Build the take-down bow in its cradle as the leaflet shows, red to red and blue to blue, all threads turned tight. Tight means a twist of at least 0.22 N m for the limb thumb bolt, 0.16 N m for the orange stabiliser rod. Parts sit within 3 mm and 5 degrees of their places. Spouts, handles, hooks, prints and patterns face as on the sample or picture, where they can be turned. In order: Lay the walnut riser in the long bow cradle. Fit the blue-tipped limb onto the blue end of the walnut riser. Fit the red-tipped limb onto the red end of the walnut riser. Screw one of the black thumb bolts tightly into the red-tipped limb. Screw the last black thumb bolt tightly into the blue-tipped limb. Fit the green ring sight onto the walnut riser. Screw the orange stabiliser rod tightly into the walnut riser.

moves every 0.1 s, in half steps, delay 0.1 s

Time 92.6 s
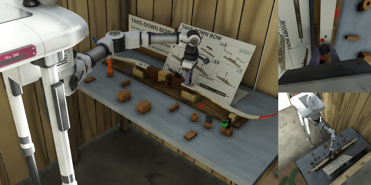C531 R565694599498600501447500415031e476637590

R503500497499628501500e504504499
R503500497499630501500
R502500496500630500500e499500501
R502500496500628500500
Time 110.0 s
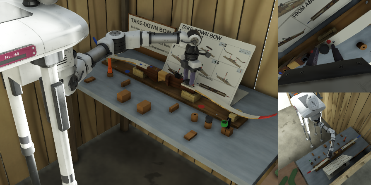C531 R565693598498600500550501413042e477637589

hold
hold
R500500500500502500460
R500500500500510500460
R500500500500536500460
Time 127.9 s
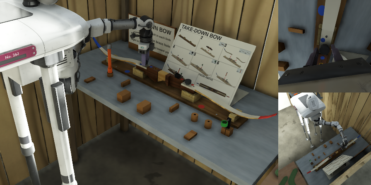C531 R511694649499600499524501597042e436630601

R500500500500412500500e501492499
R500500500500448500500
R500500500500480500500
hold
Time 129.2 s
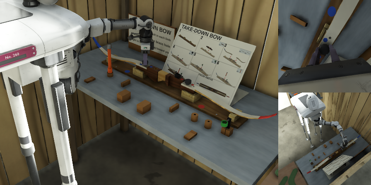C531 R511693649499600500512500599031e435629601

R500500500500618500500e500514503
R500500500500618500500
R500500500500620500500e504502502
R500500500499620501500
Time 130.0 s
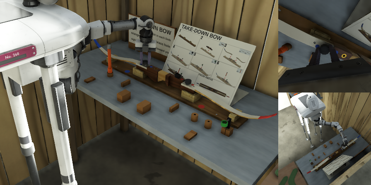C531 R511693649499600499598501482029e435633601

R500500500499618501500e503506500
R500500500500620500500
R500500500500620500500e500500500
R500500500500618500500
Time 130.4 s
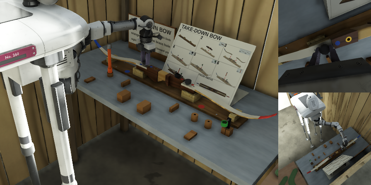C531 R511693649498600500553500416029e435634602

R500500500500618500500
R500500500500618500500e501502501
R500500500500618500500
R500500500500618500500
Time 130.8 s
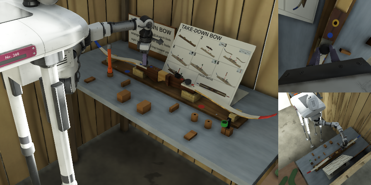C531 R511693649499600500484500401029e435636602

R501500499500620500500e501504501
R501500499500620500500
R501500499500618500500
R500500500500618500500e501502501
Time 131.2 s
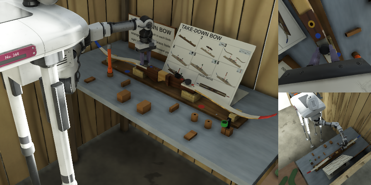C531 R511694649499600501412499453029e435636602

R500500500500618500500
R500500500500620500500
R500500500499616501500e503504500
R500500500500604500500
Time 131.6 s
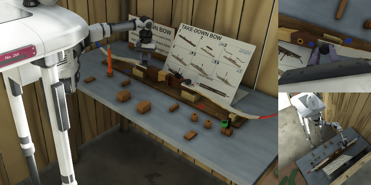C531 R511694649499600501403499523029e434638602

R500500500500584500500
R500500500500552500500
hold
hold
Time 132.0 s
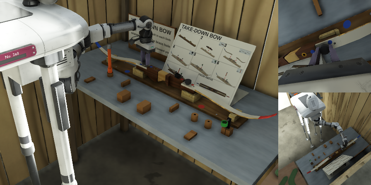C531 R511694649500600500440500580029e434639602

hold
R500500500500494500513
R500500500500484500500e503490500
R500500500500460500500
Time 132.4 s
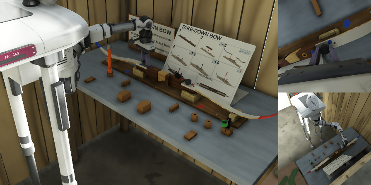C531 R511694649500600500439500579029e434639602

R500500500500434500500
R500500500500404500500e500496500
R500500500500384500500
R500498500501374501500e501492499
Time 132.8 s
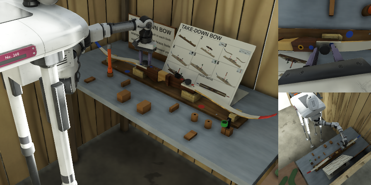C531 R511694649500600500408499539042e434638602

R500500500500374500500
R500500500500372500500e501490499
R499500499500372500500
R500498500500372500500
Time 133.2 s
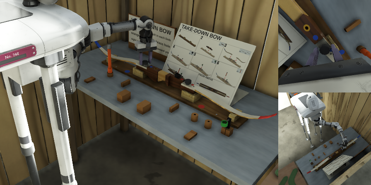C531 R511694649499600500412499453042e435637602

R500500500500372500500e503498500
R500502500500372500500
R500500500500372500500e501488499
R500500500500374500500
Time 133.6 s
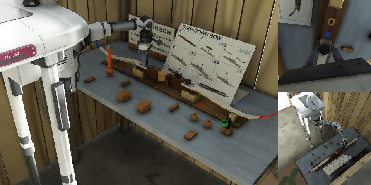C531 R511694649499600500480500402042e435636602

R500498500500372500500
R501500499500372500500e501492499
R500500500500372500500
R500498500500374500500
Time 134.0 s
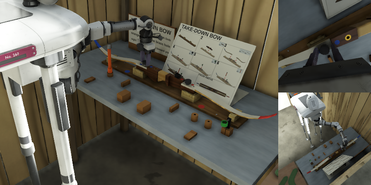C531 R511694649499600500564501423042e435634602

R500500500500372500500e503494500
R500502500500372500500
R500500500500372500500e501488499
R500500500500372500500
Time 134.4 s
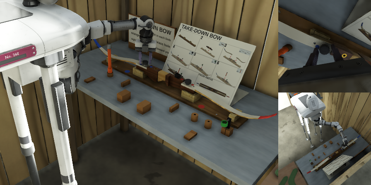C531 R511694649499600499600501501042e435633601

R500498500500372500500e501488499
R500500500500372500500
R500500500500374500500e499490499
R500500500500374500500
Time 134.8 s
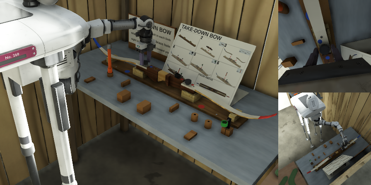C531 R511693649499600499563501578042e435631601

R500500500500376500500e500484497
R500500500500390500500
R500498500500412500500
R500500500500448500500
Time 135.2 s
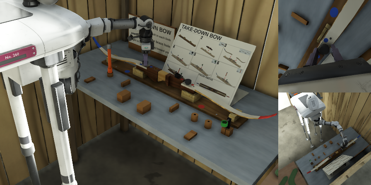C531 R511693649499600499487501599042e436629601

R500500500
hold
hold
R500500500500502500460
R500500500500510500460
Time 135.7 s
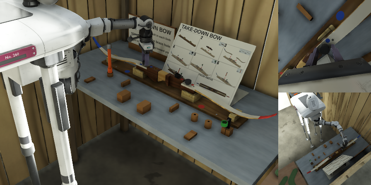C531 R511693649499600499472500596042e435629601

R500500500500536500460
R500500500500564500500e497504500
R500502500500592500468
R500502500500608500500e501506501
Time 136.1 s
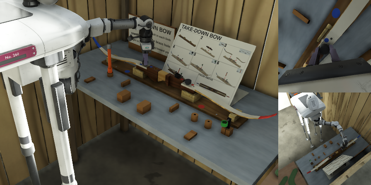C531 R511693649499600500495500600031e435629601

R500502500500616500500
R500500500500618500500e501506501
R500500500500618500500
R500502500500618500500e501508501
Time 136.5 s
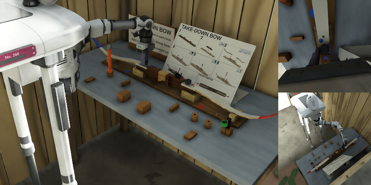C531 R511693649499600499566501575031e435631601

R500500500500620500500
R500500500500620500500e501506501
R500500500499618501500
R500500500500618500500e501506501
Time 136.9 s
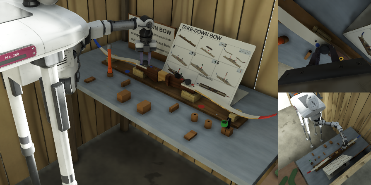C531 R511693649499600500600501502031e435633601

R500502500500618500500
R500502500500618500500e501504501
R500500500499618501500
R500500500499620501500e503504500
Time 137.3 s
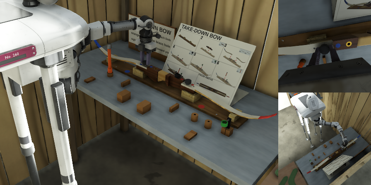C531 R511693649499600500570501428031e435634602

R500500500500620500500
R500502500500618500500e501504501
R500500500500618500500
R500500500499618501500e501498499
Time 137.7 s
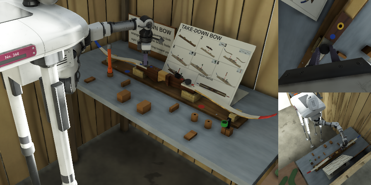C531 R511693649499600500495500400031e435636602

R500500500500618500500
R500500500500618500500
R500500500500620500500e501504501
R501500499500620500500
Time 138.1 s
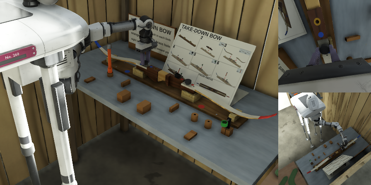C531 R511693649499600500423500436031e434637602

R501500499500618500500e500500500
R500500500500618500500
R500500500500618500500e500500500
R500500500500616500500
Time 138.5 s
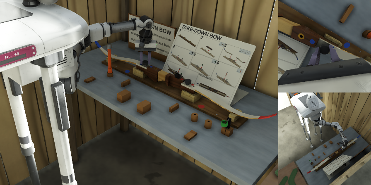C531 R511693649500600500401499513031e434637602

R500500500500604500500
R500500500500586500500e500500500
R500500500500552500500
hold
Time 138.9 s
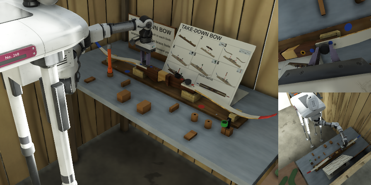C531 R511693649500600500434500575031e434638602

hold
hold
R500500500500494500512
R500500500500484500500
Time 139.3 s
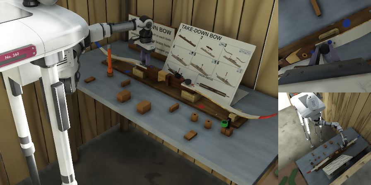C531 R511694649500600500441500581031e434638602

R500500500500460500500
R500500500500434500500
R500500500501404501500e499498499
R500500500501384501500e501490499
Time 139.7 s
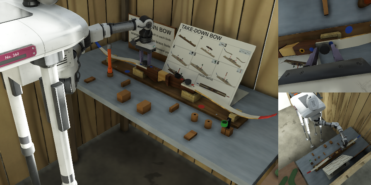C531 R511693649500600500418500557043e434638602

R500500500500374500500
R500500500500372500500e501492499
R500500500500372500500
R500500500500374500500
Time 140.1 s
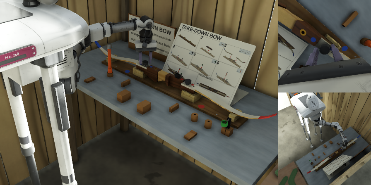C531 R511694649499600500404499474043e435637602

R500500500500374500500e499498499
R500500500500372500500
R500498500501372501500e500488497
R500500497500372500500
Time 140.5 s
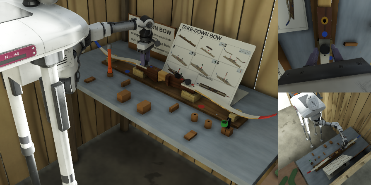C531 R511693649499600500459500409043e435636602

R500500500500372500500e501490499
R500502500500372500500
R500500500500372500500
R501498499500372500500e503494500
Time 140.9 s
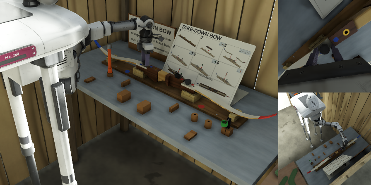C531 R511694649498600500545500411043e435635602

R500498500500372500500
R500500500501374501500e500486497
R500502500500374500500
R500500500500372500500e499492499
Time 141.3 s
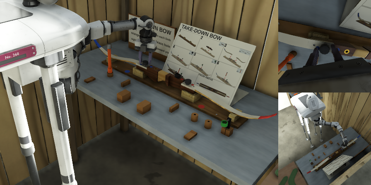C531 R511694649498600500598502478043e435634601

R500498500500372500500
R500500500500372500500e499490499
R500500500500372500500
R500500500500372500500e497486497
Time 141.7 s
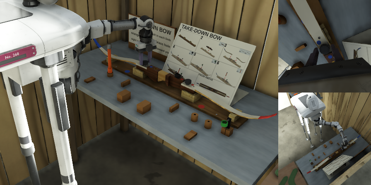C531 R511693649499600499578501562043e435632601

R500500500500372500500
R500500500500376500500e501486499
R500500500501390501500
R500498500501412501500
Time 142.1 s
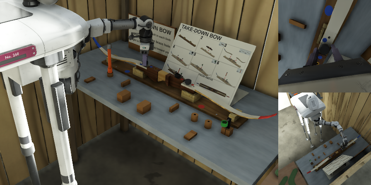C531 R511694649499600499503501600043e435630601

R500500500500448500500
hold
hold
hold
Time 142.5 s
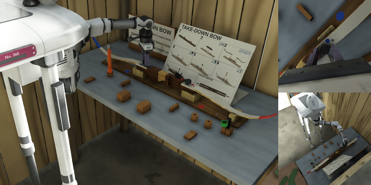C531 R511693649499600500472500596043e435629601

R500500500500504500460
R500500500500510500460
R500500500500536500460e499498499
R500500500500564500500
R500500500500592500467
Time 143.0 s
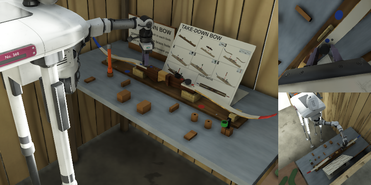C531 R511693649499600500482500598033e435629601

R500500500500608500500e499508501
R500500500500616500500
R500500500500618500500e501508501
R501500499500618500500
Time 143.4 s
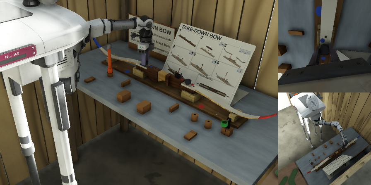C531 R511693649499600499550501587030e435631601

R501500499500618500500e501508501
R500500500499620499500
R500500500499620499500e501504501
R500500500500618500500
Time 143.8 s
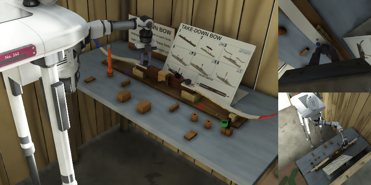C531 R511693649499600500597501523030e435633601

R500500500500618500500e501506501
R500500500499618501500
R500500500499618501500e501502499
R500500500500618500500
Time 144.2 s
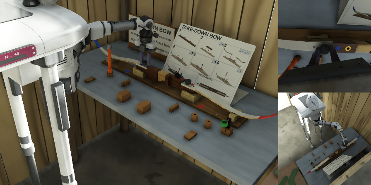C531 R511694649498600500583501444030e435634602

R500500500500620500500e501504501
R500500500500620500500
R500500500499618501500e499502499
R500500500500618500500
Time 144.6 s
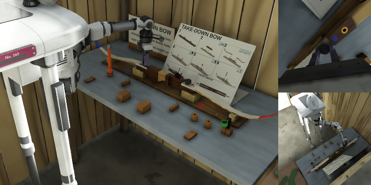C531 R511694649499600500515500401030e435635602

R500500500500618500500e501502501
R500500500500618500500
R500500500500618500500e501502501
R500500500500620500500
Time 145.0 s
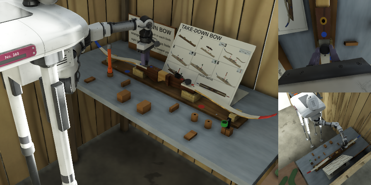C531 R511694649499600500438500422030e435636602

R500500500500620500500e500498500
R500500500500618500500
R500500500501618501500
R500500500501618501500e500502500
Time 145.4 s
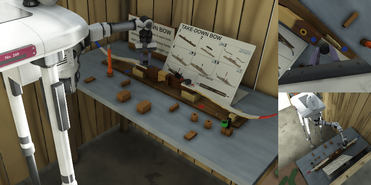C531 R511694649499600500400499492030e434637602

R500500500500616500500
R500500500501604501500
R500500500501586501500e504502502
R500500500500552500500
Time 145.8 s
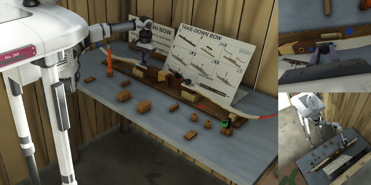C531 R511694649500600500424500565030e434638602

hold
hold
hold
R500500500501494501512
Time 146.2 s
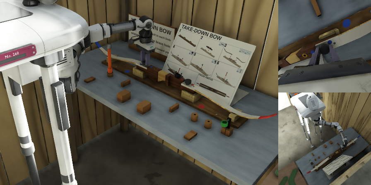C531 R511694649500600500441500581030e434638602

R500500500501484501500
R500500500500460500500
R500498500501434501500e501492499
R500500500501408501500
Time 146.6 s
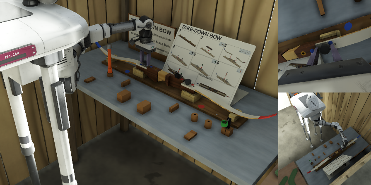C531 R511694649500600500427500568042e434638602

R500498500501390501500e501490499
R500498500500382500500
R500498500500380500500e503496500
R500502500500380500500
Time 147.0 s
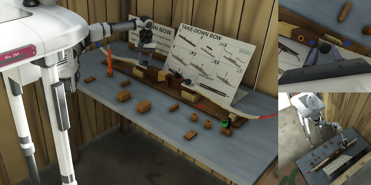C531 R511693649499600500400499500042e435637602

R500500500500380500500e503492500
R500500500500380500500
R500498500501380501500e504490499
R500500500500380500500
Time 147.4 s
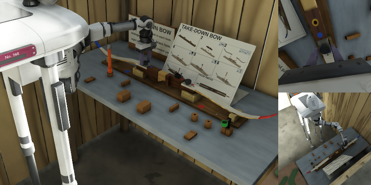C531 R511693649499600500433499426042e435636602

R500500500500380500500e503496500
R500500500500380500500
R500500500501380501500e500488497
R500500500500380500500
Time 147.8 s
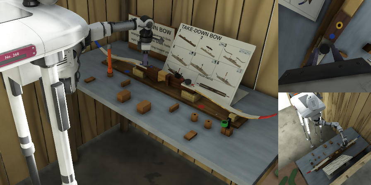C531 R511693649498600500510500400042e435636602

R500500500500382500500
R500500500500394500500e499496499
R500500500500414500500
R500498500500450500500
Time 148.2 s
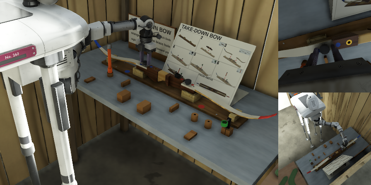C531 R511694649498600499577501436042e435635602

R500500500500480500500
hold
hold
hold
R499500499500504500460
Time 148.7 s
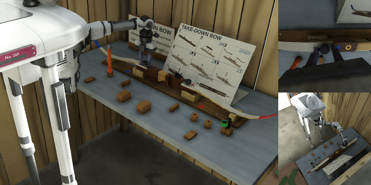C531 R511693649498600499585501448042e435634601

R500500500500510500460
R500500500500536500460
R500500500500564500500e500500500
R500500500500594500462
